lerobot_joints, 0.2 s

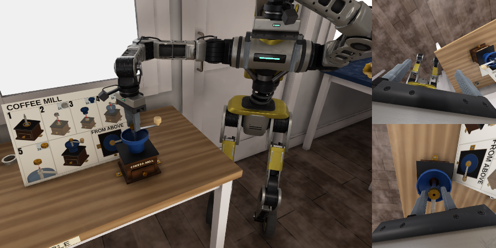R joints 98 77 -95 93 -88 92 48, 419 -447 199, 0 0 -100, -53 -85 0, 35. L joints 116 3 -74 69 110 -114 74, 403 -26 441, 0 0 -100, 0 -100 0, 110. Torso joints 393. Base. Camera 1094 -90 637, -84 -20 -50, -24 97 0
{"right_j1.pos": 97.9, "right_j2.pos": 76.9, "right_j3.pos": -95.5, "right_j4.pos": 92.9, "right_j5.pos": -87.9, "right_j6.pos": 92.1, "right_j7.pos": 47.7, "right_grip.pos": 31, "left_j1.pos": 116.5, "left_j2.pos": 3.0, "left_j3.pos": -73.9, "left_j4.pos": 69.0, "left_j5.pos": 110.5, "left_j6.pos": -114.3, "left_j7.pos": 74.3, "left_grip.pos": 100, "t1.pos": 393.3, "forward.pos": 0.0, "left.pos": 0.0, "turn_left.pos": 0.0}

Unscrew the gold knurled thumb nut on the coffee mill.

{"right_j1.pos": 97.1, "right_j2.pos": 77.0, "right_j3.pos": -94.5, "right_j4.pos": 93.1, "right_j5.pos": -88.1, "right_j6.pos": 92.2, "right_j7.pos": 75.7, "right_grip.pos": 31, "left_j1.pos": 116.5, "left_j2.pos": 3.0, "left_j3.pos": -73.9, "left_j4.pos": 68.9, "left_j5.pos": 110.5, "left_j6.pos": -114.3, "left_j7.pos": 74.2, "left_grip.pos": 100, "t1.pos": 393.2, "forward.pos": -0.2, "left.pos": 0.0, "turn_left.pos": 0.0}
